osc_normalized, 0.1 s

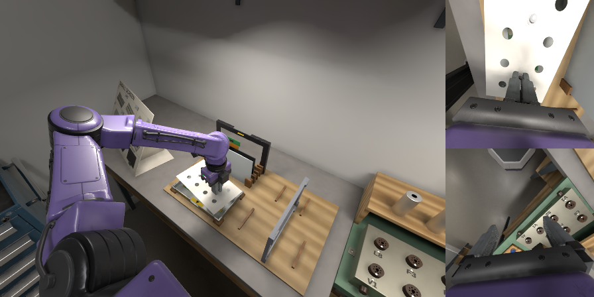R 400 -280 242, 0 0 -100, 57 82 0, 94. L 432 374 92, -1 0 -100, 100 -9 -1, 8. Base. Camera 112 56 700, 55 50 -67, 67 -74 0

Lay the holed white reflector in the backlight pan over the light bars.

[0.000, 0.000, 0.000, 0.000, 0.000, 0.000, -1.00, 0.008, 0.008, -0.062, 0.000, 0.001, 0.042, 0.99, 0.000, 0.000, 0.000]
